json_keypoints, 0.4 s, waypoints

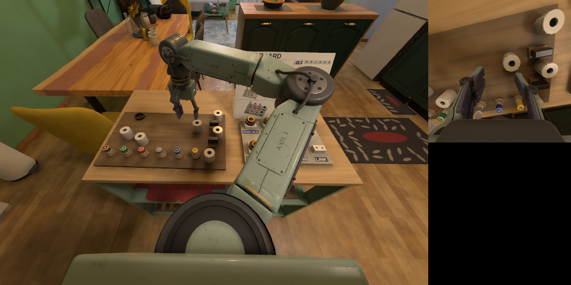R 692 119 114, -1 0 -100, -22 -97 1, 60. Base. Head 1 53. Camera 230 1 537, 60 1 -80, 1 -100 0
{"arm": {"points": [692.9, 119.8, 234.4, 701.0, 158.2, 114.2, 683.1, 80.1, 114.7]}, "base": [0.0, 0.0, 0.000], "head": [0.014, 0.932]}

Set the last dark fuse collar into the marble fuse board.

{"arm": {"points": [736.5, 260.8, 234.6, 745.5, 300.0, 114.6, 727.7, 221.8, 114.5]}, "base": [-0.1, 0.0, 0.000]}
